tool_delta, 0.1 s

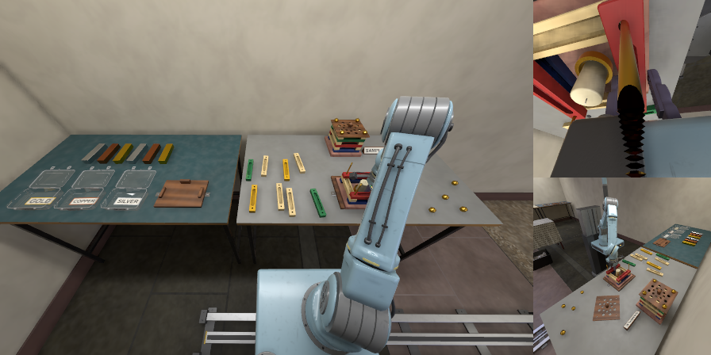R 449 636 475, -1 100 0, -1 0 -100, 33. Base. Camera 712, 0 75 66, 100 0 0

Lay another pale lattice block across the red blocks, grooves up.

R500500497500500500509 B500500500
